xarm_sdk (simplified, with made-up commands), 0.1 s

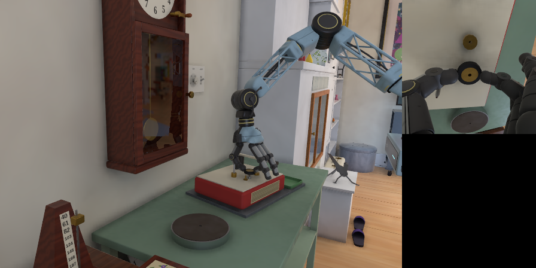R 650 200 857, -14 4 -99, -96 25 15, 36, tips 0 -30 158, 30 95 176, 0 29 161, -30 95 177. Camera 333 1314 1220, 42 -89 -19, -90 -43 2
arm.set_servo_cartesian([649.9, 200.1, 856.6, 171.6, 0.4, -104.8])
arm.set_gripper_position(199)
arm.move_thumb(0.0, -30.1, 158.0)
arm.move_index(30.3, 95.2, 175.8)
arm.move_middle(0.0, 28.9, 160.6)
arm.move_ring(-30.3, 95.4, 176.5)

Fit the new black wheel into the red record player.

arm.set_servo_cartesian([650.0, 200.1, 853.4, 171.6, 0.4, -104.8])
arm.set_gripper_position(118)
arm.move_thumb(0.0, -24.9, 155.9)
arm.move_index(30.3, 95.6, 175.8)
arm.move_middle(0.0, 18.3, 156.0)
arm.move_ring(-30.3, 95.9, 175.9)
